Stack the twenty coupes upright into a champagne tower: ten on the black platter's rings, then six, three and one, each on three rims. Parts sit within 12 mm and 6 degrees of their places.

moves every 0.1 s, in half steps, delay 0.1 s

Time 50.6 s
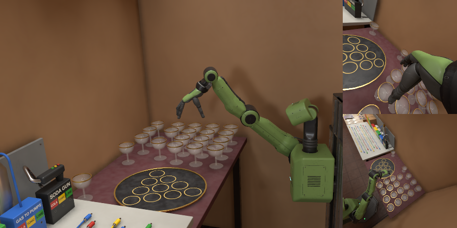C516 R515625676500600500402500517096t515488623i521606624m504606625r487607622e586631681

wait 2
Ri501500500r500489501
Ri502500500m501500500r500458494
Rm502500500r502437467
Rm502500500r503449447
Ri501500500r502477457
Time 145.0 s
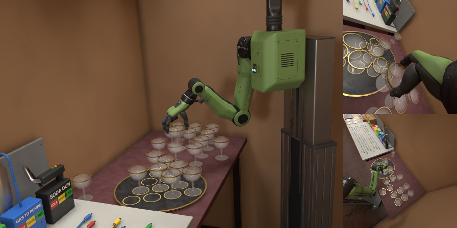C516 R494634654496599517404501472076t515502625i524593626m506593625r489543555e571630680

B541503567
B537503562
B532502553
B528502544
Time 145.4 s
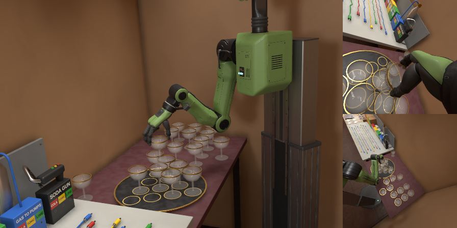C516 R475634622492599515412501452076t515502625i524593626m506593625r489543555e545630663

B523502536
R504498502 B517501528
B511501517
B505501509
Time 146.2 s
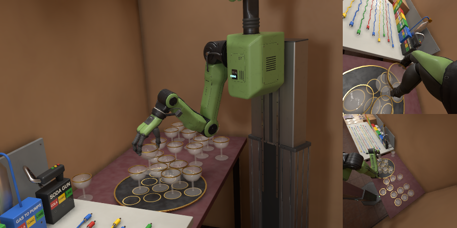C516 R467634601490598514419500442076t514502625i524593626m506593625r489543555e531630650

hold
hold
hold
R498504501 B500500500
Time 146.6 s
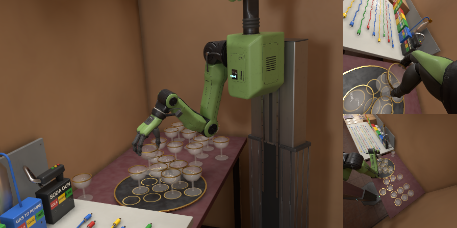C516 R467634600490598514419500441076t514502625i524593626m506594625r489543555e531630650

R494512501500502500500t501516501m501491500
R494526501
R495540503
R497560502500498500500
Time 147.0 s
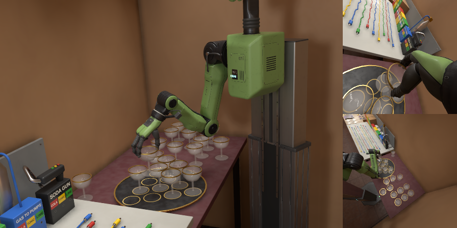C516 R466637600490598514419501442077t514502625i524593626m507594625r489543555e532630651

R498578501500496500500
R500576500498494501500
R500564500t502516500i498492500
R500544500500496500500
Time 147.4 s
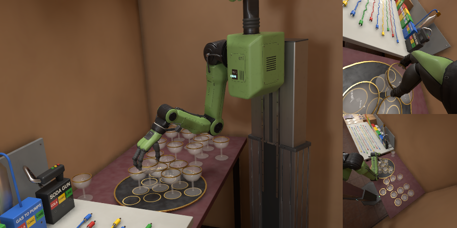C516 R466652601490598514420500440077t514502625i524593626m507594625r489543555e539631656

R502526499
R502510499
R500504500
hold
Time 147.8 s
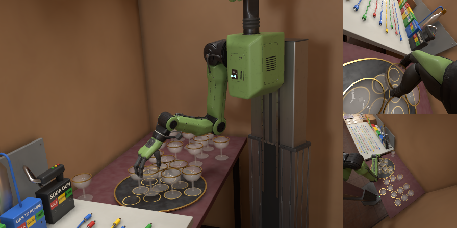C516 R466659601490598514421501439076t516502625i523593626m507594625r489543555e541631657

R500498500
hold
hold
R500506500
R497514499500498500500
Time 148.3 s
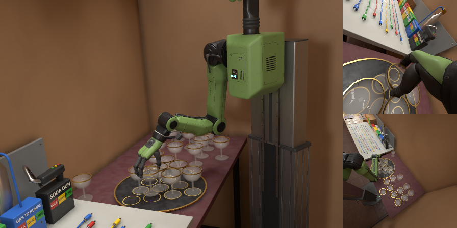C516 R466659601490598514421500439076t516502625i523593626m507594625r489543555e541631657

R499518498
R500520500500498500500
R500516500
R500512500
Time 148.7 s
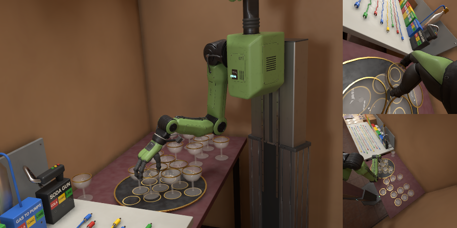C516 R465663601489598514422500438076t516502625i523593626m507594625r489543555e542631657

R502508499
R502506499t500512501i499494501m500493500
Rt500504500i500498500m500498500
R500500500t500499500i500501500m500501500
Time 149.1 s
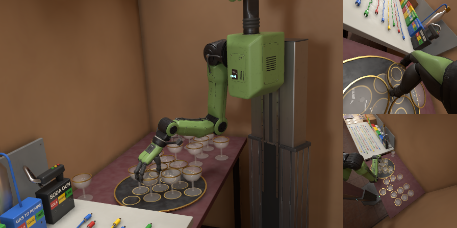C516 R465665601489598514422500438076t516502625i523593626m507594625r489543555e543631657

R500500500t500498500i500502500m500502500
Rt500497500i500503500m500503500
Rt500497500i500504500m500504500
Rt500497500
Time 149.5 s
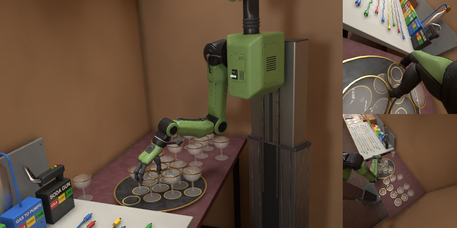C516 R465665601489598514422500438082t515499624i524595626m507596625r489543555e543631657

Rr500499502
R500494500t500498500r500499505
R500484500r501498508
R500470500r501498506
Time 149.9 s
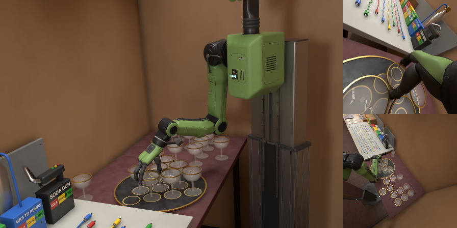C516 R465665601489598514422500438088t515496624i524599625m507599625r489542557e543631657

R500456500500502500500t500498500i500502500m500502500r500499505
R491444501500506500500r500500503
R480442503500510500500i500502500
R457456506500516500500
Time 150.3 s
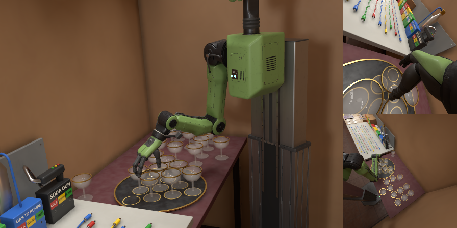C516 R465656601489598514420500439092t515493624i524600625m507600626r490540565e540631656

R434474508500520500500r500500501
R414494509500522500500
R401506512500524500500
R398512514500524500500
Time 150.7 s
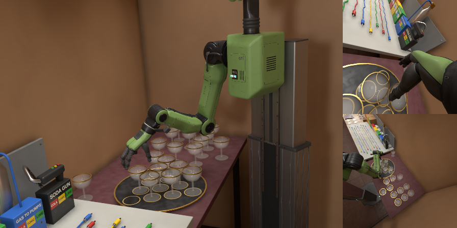C516 R452650602491598515413500451093t515493624i524601625m507601625r490540566e526629654

R396512515500522500500
R396512515501518502500
R396512515499516503500
R396514515499514503500
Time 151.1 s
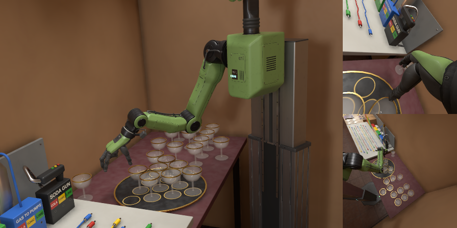C516 R430653605495598517406501466093t515493624i524601625m507601625r490540566e511623650

R396512515500512500500
R398512514500510500500
R402512514499508503500
R416510513499504503500
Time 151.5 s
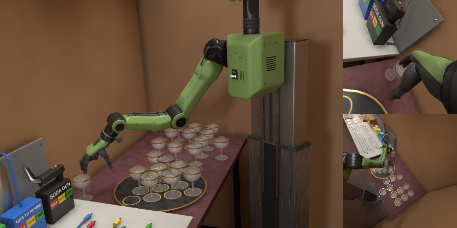C516 R407656608497598517403501475093t515493624i524601625m507601625r490540566e496614643

R431508510
R452506506
R472504504
R488502503
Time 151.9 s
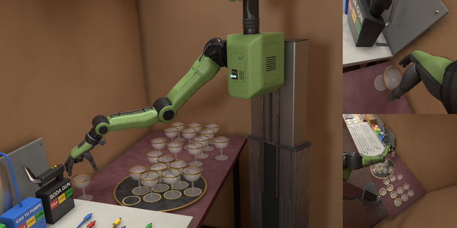C516 R392658610496598517403500477093t515493624i524601625m507601625r490540566e485604636

hold
hold
hold
R500512500
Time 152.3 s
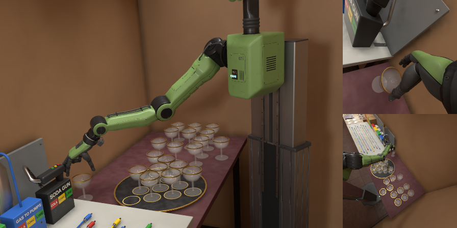C516 R391658610496598517403500477093t515493624i524601625m507601625r490540566e484602636

R502524499500498500500
R501528497
R501526497500498500500t500504500i500496500m500496500
R500524500500498500500t500512500i500488500m500488500
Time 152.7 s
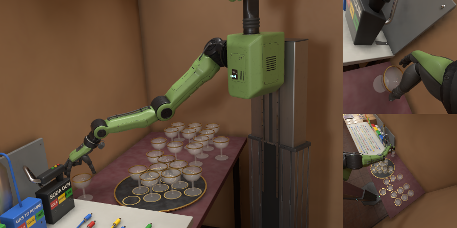C516 R391662610496598517403500476093t515493624i524601625m507601625r490540566e484602635

R501520502500498500500
R500514500t500502500i500501500m499500500
R502510499t500506502i499501501m500501500r500500499
R500506500t500513502i499497501m500497500r500500497
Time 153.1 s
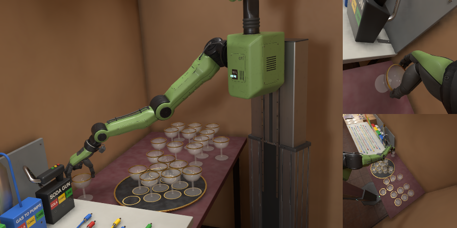C516 R391666610496599517403500475080t515499624i524594625m506593626r490540566e483601633

Rt500516501i499493501m500493500
Ri500493501r500500497
Rt501514500i500492500m500491499r500500497
Ri500491500
R500494500t500514500r500500497
